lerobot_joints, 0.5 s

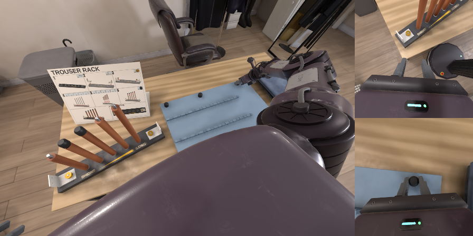R joints 56 71 -114 37 -4 36 96, 439 -735 28, 50 -2 -87, -2 -100 0, 27. L joints 101 126 -108 124 -65 12 45, 301 413 191, 35 -35 -87, -71 -71 0, 41. Torso joints 718. Base. Head -33 60. Camera 109 -37 693, 42 -27 -87, -54 -84 0
{"right_j1.pos": 56.2, "right_j2.pos": 71.3, "right_j3.pos": -113.8, "right_j4.pos": 36.6, "right_j5.pos": -4.3, "right_j6.pos": 35.6, "right_j7.pos": 95.9, "right_grip.pos": 24, "left_j1.pos": 100.8, "left_j2.pos": 125.6, "left_j3.pos": -107.6, "left_j4.pos": 124.3, "left_j5.pos": -65.5, "left_j6.pos": 11.6, "left_j7.pos": 44.7, "left_grip.pos": 37, "t1.pos": 718.4, "forward.pos": 0.0, "left.pos": 0.0, "turn_left.pos": 0.0, "pan.pos": -33.0, "tilt.pos": 60.0}

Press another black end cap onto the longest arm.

{"right_j1.pos": 74.7, "right_j2.pos": 82.5, "right_j3.pos": -117.0, "right_j4.pos": 54.8, "right_j5.pos": -20.4, "right_j6.pos": 29.2, "right_j7.pos": 81.0, "right_grip.pos": 1, "left_j1.pos": 100.8, "left_j2.pos": 125.6, "left_j3.pos": -107.6, "left_j4.pos": 124.3, "left_j5.pos": -65.5, "left_j6.pos": 11.7, "left_j7.pos": 44.7, "left_grip.pos": 37, "t1.pos": 718.4, "forward.pos": 0.0, "left.pos": 0.0, "turn_left.pos": 0.0, "pan.pos": -32.9, "tilt.pos": 60.0}
